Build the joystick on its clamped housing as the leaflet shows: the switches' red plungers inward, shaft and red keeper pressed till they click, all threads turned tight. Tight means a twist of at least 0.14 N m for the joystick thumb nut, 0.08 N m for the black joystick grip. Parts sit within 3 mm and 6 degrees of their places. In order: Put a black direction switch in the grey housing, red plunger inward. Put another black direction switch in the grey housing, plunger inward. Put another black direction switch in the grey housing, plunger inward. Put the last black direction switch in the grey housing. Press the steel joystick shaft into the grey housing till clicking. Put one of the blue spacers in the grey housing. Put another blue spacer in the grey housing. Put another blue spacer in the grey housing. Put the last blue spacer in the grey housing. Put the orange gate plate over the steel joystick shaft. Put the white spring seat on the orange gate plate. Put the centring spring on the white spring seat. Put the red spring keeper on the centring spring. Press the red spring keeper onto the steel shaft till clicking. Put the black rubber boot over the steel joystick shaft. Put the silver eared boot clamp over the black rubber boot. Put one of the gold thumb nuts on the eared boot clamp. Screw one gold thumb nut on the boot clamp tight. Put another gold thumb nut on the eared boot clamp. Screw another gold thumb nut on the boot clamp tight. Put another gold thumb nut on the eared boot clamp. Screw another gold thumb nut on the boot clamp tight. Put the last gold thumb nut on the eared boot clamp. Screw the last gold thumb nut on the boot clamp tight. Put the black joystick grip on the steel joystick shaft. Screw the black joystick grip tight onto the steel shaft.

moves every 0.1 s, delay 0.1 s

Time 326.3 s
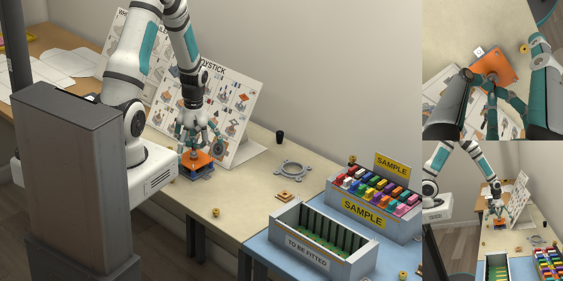C531 R486784715499600499431500572008t500488632i595469642m507509632r493510633l410471644e465634668

Ri512496491m502504500r498504500l487496492
Ri510497492l486495490
Ri508498494
R500500499i505498495l492497494
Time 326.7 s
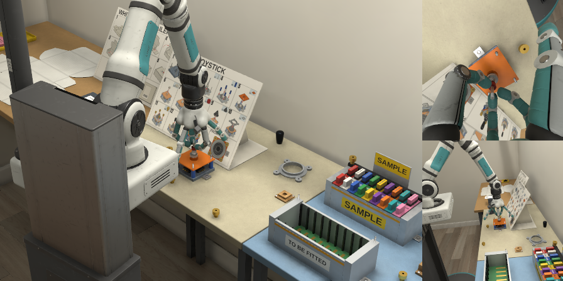C531 R486785715499600499431500572018t500483632i608465633m510514632r490514632l394466635e465634668

R500504499l495499496
R501508499i502499498
R501506499l499500499
hold
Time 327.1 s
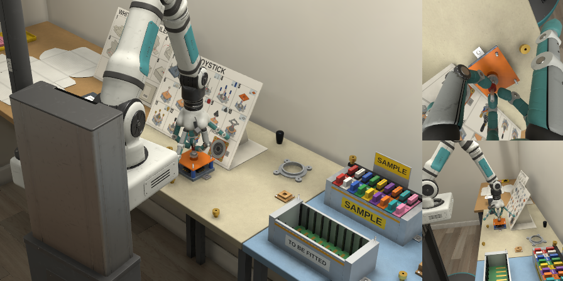C531 R486787715499600499431500572018t500483632i610464632m510514632r490514632l387464630e466636670

Ri502500498
hold
Rt500501500m500499500r501499500
Rt500505500m498496500r502496500
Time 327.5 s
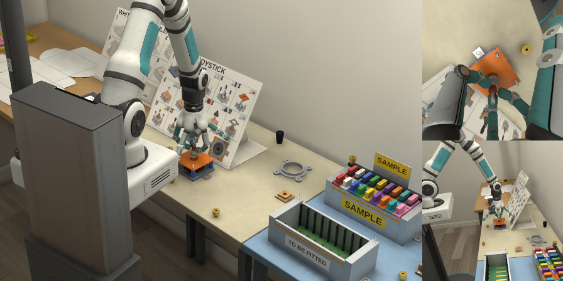C531 R486787715499600499431500572018t500483632i613464629m510514632r490514632l387464629e466636670

hold
Rt500505500m497497500r503496500
Rt500499500m500501500r501498500
Rt500503498i498500502m498498498r501498498l501500501
Rt500506495i494502505m497495496r503496496l506502505
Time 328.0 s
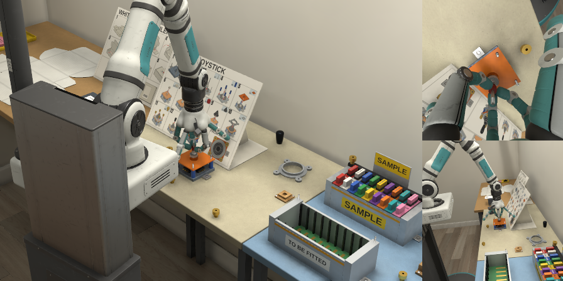C531 R486787715499600499431500572012t500486633i613464629m509512633r492511633l387464629e466636670

Rt500507494m496494495r504495495
Rt500505496i494502505m497496497r503497497l506502505
R500497499t500505497i494502505m497496497r503496497l506502505
R500496499i494502505l506502505
